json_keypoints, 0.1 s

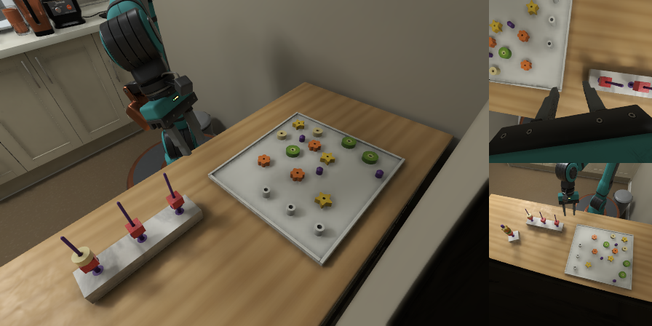R 545 -135 182, 31 14 -94, 43 -90 0, 46. Camera 974 -306 540, -58 42 -70, 63 77 -6
{"arm": {"points": [508.1, -152.2, 295.1, 531.3, -105.5, 182.2, 559.4, -164.8, 182.5]}}

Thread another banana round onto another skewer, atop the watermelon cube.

{"arm": {"points": [502.4, -86.5, 273.0, 522.2, -38.4, 160.0, 554.2, -95.6, 160.3]}}
